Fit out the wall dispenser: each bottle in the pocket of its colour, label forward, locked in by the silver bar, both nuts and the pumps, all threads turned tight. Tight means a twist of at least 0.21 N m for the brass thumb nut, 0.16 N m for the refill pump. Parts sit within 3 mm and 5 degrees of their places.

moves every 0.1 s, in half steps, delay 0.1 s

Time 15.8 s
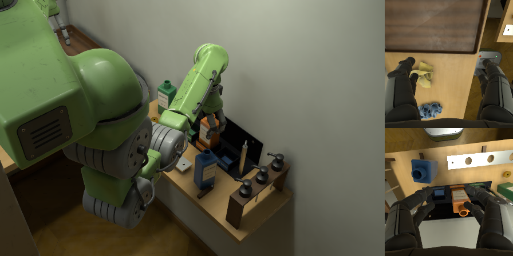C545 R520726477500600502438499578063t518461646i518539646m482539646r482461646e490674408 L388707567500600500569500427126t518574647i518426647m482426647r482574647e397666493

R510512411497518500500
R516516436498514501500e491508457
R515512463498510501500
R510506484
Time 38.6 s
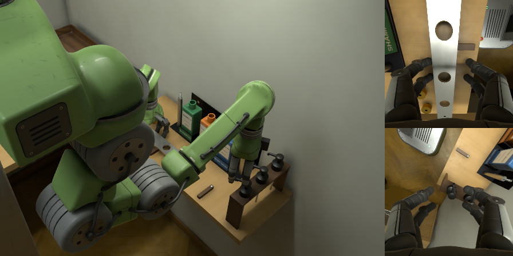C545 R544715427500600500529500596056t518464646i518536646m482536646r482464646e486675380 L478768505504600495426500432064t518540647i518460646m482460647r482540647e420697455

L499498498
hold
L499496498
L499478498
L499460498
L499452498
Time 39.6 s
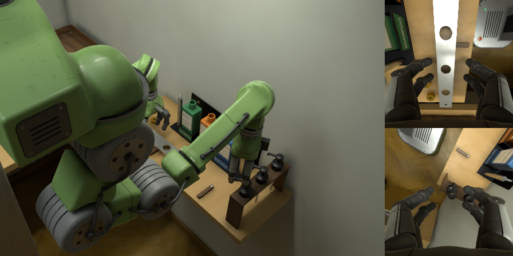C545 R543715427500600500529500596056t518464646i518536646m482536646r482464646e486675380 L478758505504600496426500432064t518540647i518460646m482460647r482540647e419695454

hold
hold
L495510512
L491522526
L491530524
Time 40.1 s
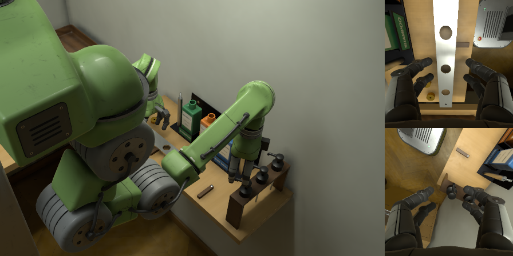C545 R544715427500600500529500596056t518464646i518536646m482536646r482464646e487675380 L478759506504600495426500433064t518540647i518460646m482460647r482540647e420696455

L496534514
L497532505
L498526501
L499516498
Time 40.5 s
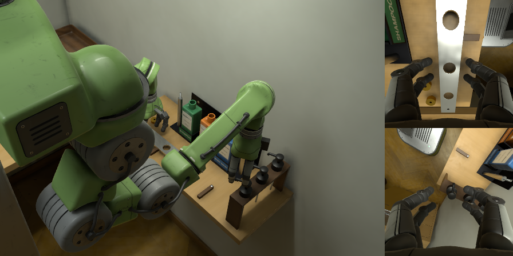C545 R544715428500600500529500596056t518464646i518536646m482536646r482464646e486675380 L477766510504600495426500432064t518540647i518460646m482460647r482540647e421696457

hold
hold
hold
Lt500497500i500503500m500503500r500497500
Lt500492500i500508500m500508500r500492500
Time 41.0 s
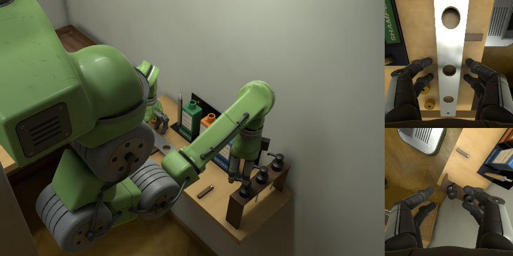C545 R543715427500600500529500596056t518464646i518536646m482536646r482464646e486675380 L477768510504600495426500432064t518540647i518460646m482460647r482540647e421697457

L496500498t500488500i500512500m500512500r500488500
Lt500488500i500512500m500512500r500488500
Lt500498500i500504500m500504500r500496500
Lt500494498i500508498m500508498r500491498
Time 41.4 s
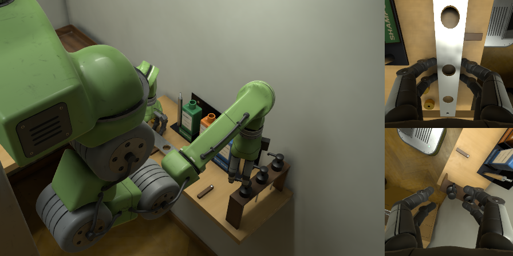C545 R543715427500600500529500596056t518464646i518536646m482536646r482464646e486675380 L476768510504600495426500432043t518529647i518470647m482470647r482530647e421697457

Lt500485495i500520494m500520494r500480494
Lt500476491i500532488m500531488r500469488
L500494497m500532488r500469488
L502476496i500531488m500531488
L506456495
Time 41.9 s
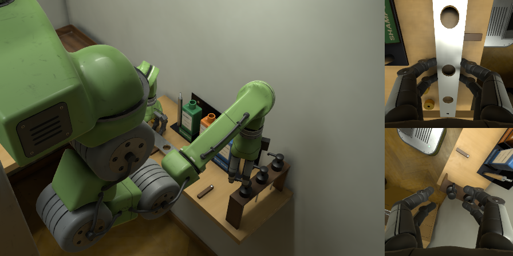C545 R544715428500600500529500596056t518464646i518536646m482536646r482464646e487675380 L476768510504600495426500432040t518527646i518472646m482472646r482528646e421697457

L518434484501500502500
L533416474
L546410465501500502500
L558412463501500502500
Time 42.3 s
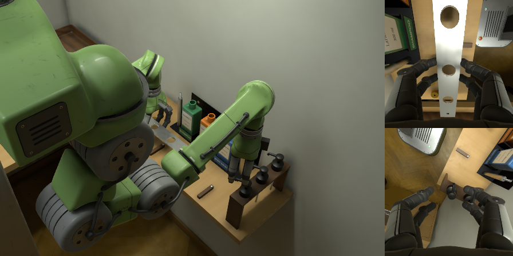C545 R543715427500600500529500596056t518464646i518536646m482536646r482464646e486675380 L482753506504600497426500432040t518527646i518472646m482472646r482528646e422695456

L567418465503500503500
L576422468
L582428476501498502500
L586434483
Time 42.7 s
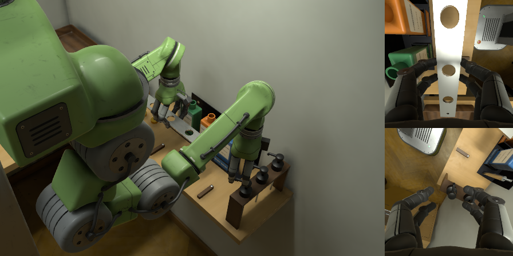C545 R544715427500600500529500596056t518464646i518536646m482536646r482464646e487675380 L497736499502600498426500432040t518527646i518472646m482472646r482528646e430689458

L591440489501500502500
L591448495
L582460500
L568474502502500499500
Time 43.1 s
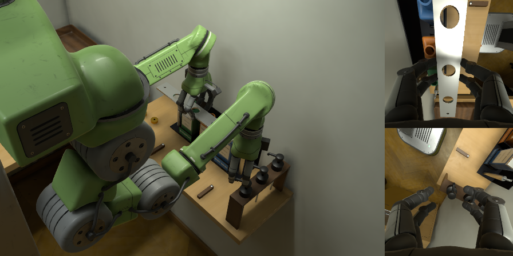C545 R544715427500600500529500596056t518464646i518536646m482536646r482464646e486675380 L516725497500600499427500432040t518527646i518472646m482472646r482528646e447679462

L549490502
L534504502
L517514501
L506516500
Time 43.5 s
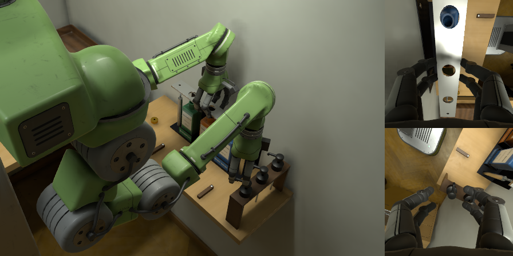C545 R544715427500600500529500596056t518464646i518536646m482536646r482464646e486675380 L527724498500600500427500432040t518527646i518472646m482472646r482528646e457673465

L498518501
L497516500
hold
hold
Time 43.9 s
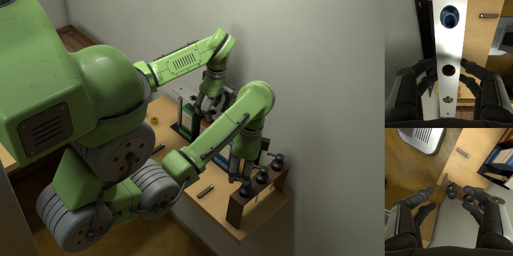C545 R544715427500600500529500596056t518464646i518536646m482536646r482464646e486675380 L528728498500600500427500432040t518527646i518472646m482472646r482528646e458674465

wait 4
L494498500
hold
hold
hold
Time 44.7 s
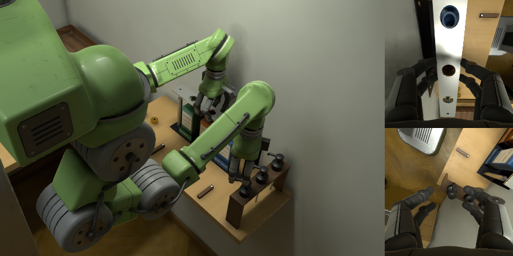C545 R544715427500600500529500596056t518464646i518536646m482536646r482464646e486675380 L527728498501600500427500432040t518527646i518472646m482472646r482528646e457675465

L497500500
L494506500
L494510500
L496514498
L497516500
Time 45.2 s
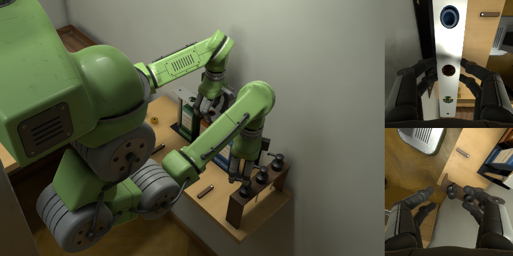C545 R544715427500600500529500596056t518464646i518536646m482536646r482464646e486675380 L527730498501600500427500432040t518527646i518472646m482472646r482528646e457676465

L497516500
L497516500
L497516497
L497516497
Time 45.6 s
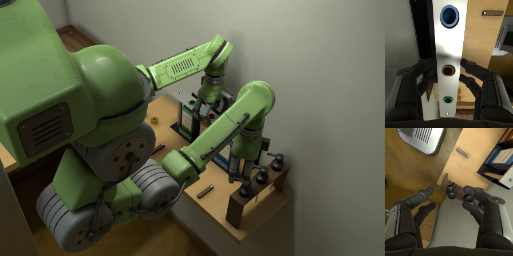C545 R544715427500600500529500596056t518464646i518536646m482536646r482464646e486675380 L527734498501600500427500432040t518527646i518472646m482472646r482528646e457677465

L496514498
L497508500
hold
hold
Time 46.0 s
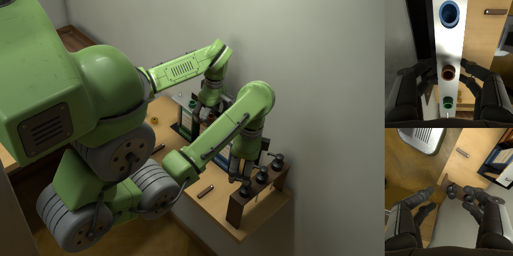C545 R544715427500600500529500596056t518464646i518536646m482536646r482464646e486675380 L527737498501600500427501432040t518527646i518472646m482472646r482528646e457678465

L496500498
R500498497 L496502498t500484495i500524492m500524492r500477493
R512498484 Lt500495499i500509498m500509498r500492498
R523498469 Lt500501500i500499500m500499500r500501500
R528498465 Lt500501500i500499500m500499500r500501500
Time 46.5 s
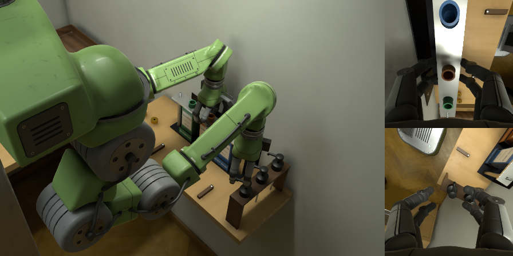C545 R545715426500600500529500596056t518464646i518536646m482536646r482464646e487675380 L527737498501600500427501432040t518528646i518471646m482472646r482528646e457678465

R525498468 Lt500502500i500499500m500499500r500502500
R514498480 Lt500502500i500498500m500498500r500502500
Lt500506500i500495500m500495500r500506500
Li500494500m500494500
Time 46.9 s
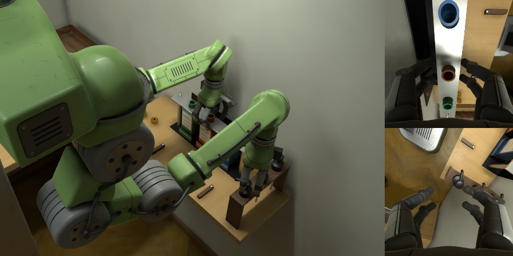C545 R550715420500600501529499596056t518464646i518536646m482536646r482464646e488674379 L527737498501600500427500432045t518530646i518469646m482469646r482530646e457678465

L497494500m500496500
L497478500i500498500
L494460502
L477448513
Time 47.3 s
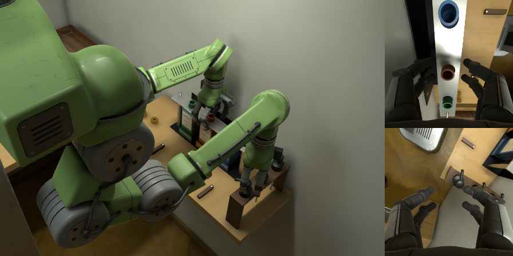C545 R550715420500600500529500596056t518464646i518536646m482536646r482464646e488674379 L527736498501600500427500432055t518535646i518464646m482464646r482535646e457678465

L456446525m500500501
L432452541
L416462553
L405476559500500503500i500500501
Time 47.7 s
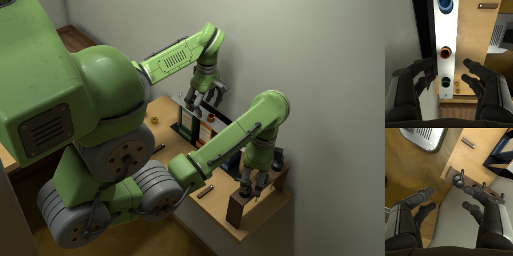C545 R550715420500600500529500596056t518464646i518536646m482536646r482464646e488674379 L519725503501600500427501432056t518535646i518464646m482464647r482535646e451677466

L404488560
L403506559t500501501
L405522559i500501500
L411542554
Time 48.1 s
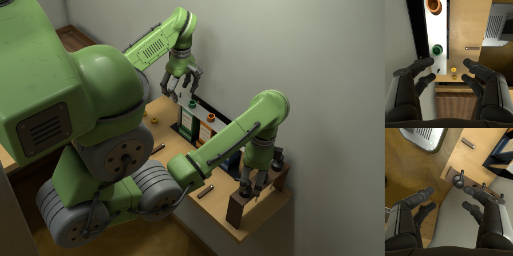C545 R550715420500600500529500596056t518464646i518536646m482536646r482464646e488674379 L499722516501600500427501432056t518535646i518463647m482464647r482535646e440679469

L422558547
Re501502502 L437576537e467518499
L452590527
R499500498 L471600515
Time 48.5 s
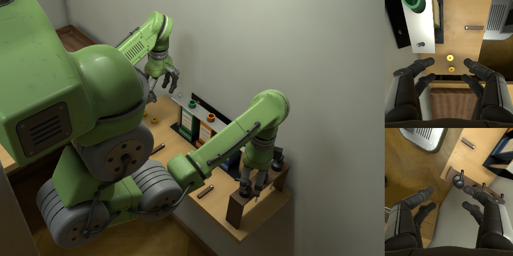C545 R550715420500600500529500596056t518464646i518536646m482536646r482464646e488674379 L482735526500600499427500432056t518536647i518464647m482464647r482535646e431684470

L484602506
L494580502
L499556498
L502528499
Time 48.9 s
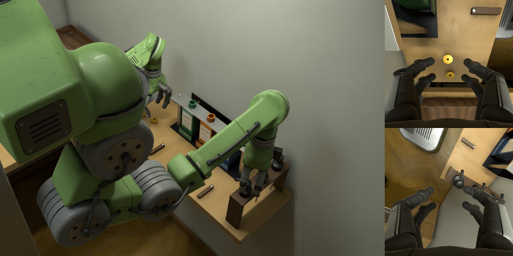C545 R550715420500600500529500596056t518464646i518536646m482536646r482464646e488674379 L478755529500600499427499432056t518536647i518464647m482464647r482535646e429690470

hold
hold
hold
hold
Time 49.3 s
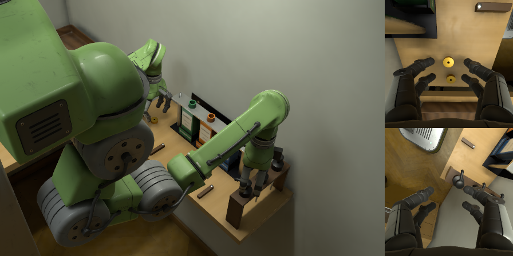C545 R550715420500600500529500596056t518464646i518536646m482536646r482464646e488674379 L478759529500600500427500432056t518536647i518464647m482464647r482535646e429691470

hold
R500500500
L500498497
hold
R499498498
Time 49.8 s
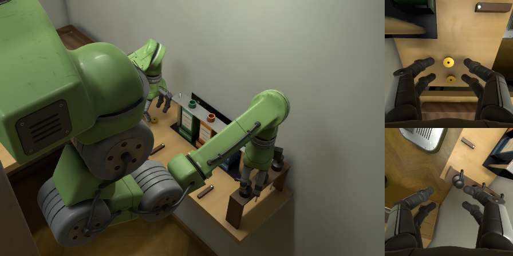C545 R550715420500600500529500596056t518464646i518536646m482536646r482464646e488674379 L478759529500600500427500432056t518536647i518464647m482464647r482535646e429691469

hold
Lt500497500i500503500m500503500r500498501
Lt500491500i500508500m500509500r500492501
Lt500487500i500512500m500512500r500488501
Lt500488500i500512500m500512500r500488500
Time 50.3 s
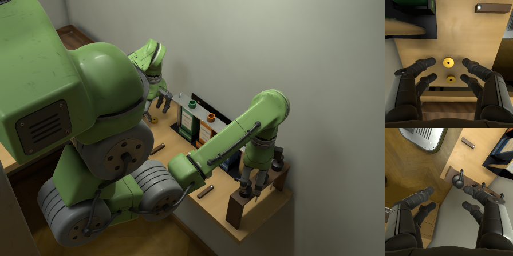C545 R550715420500600500529500596056t518464646i518536646m482536646r482464646e488674379 L478759529500600500427500432047t518531647i518468647m482469647r482532647e429691469

Lt500493498i500509498m500509498r500491498
Lt500498500i500502500m500502500r500498500
L499502498t500499500i500502500m500501500r500499500
L499514498
